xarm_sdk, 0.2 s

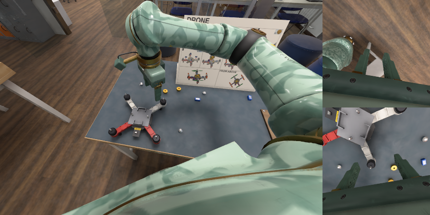R 437 -89 120, -1 1 -100, 99 16 -1, 79. L 437 519 121, 0 0 -100, 100 3 0, 31. Base. Head -20 57. Camera 157 -24 439, 51 -19 -84, -34 -94 0
right.set_servo_cartesian([437.1, -89.3, 120.4, -179.6, -0.4, 99.1])
right.set_gripper_position(612)
left.set_servo_cartesian([437.4, 519.0, 121.4, 179.8, 0.0, 91.8])
left.set_gripper_position(240)
base.move(0.0, 0.0, 0.0)
head.move(-20.0, 57.2)

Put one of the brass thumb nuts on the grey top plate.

right.set_servo_cartesian([473.2, -140.4, 110.9, -179.6, -0.4, 122.1])
right.set_gripper_position(303)
left.set_servo_cartesian([437.3, 519.3, 121.4, 179.8, 0.0, 91.8])
base.move(0.0, 0.1, 0.0)
